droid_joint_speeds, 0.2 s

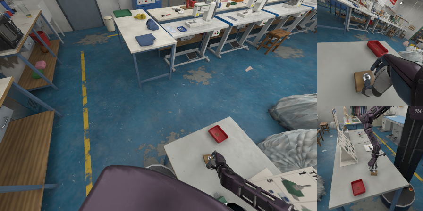R joints 20 58 -85 99 -23 -41 123, 338 -231 39, 5 22 -97, 97 -24 0, 16, tips 14 19 91, 14 60 92, 5 36 62, -9 34 56, -18 33 50. Torso joints 870. Base. Camera 116 24 780, 53 21 -82, 37 -93 0

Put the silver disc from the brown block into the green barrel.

[0.06, -0.15, -0.13, -0.28, -0.14, 0.03, 0.21, 0.77, 0.000, 0.000, 0.000, 0.000, 0.000, 0.000, 0.000, 0.000, 0.000, 0.000, 0.000, 0.000, 0.000, 0.000, 0.000, 0.004, 0.000, 0.000, 0.00]
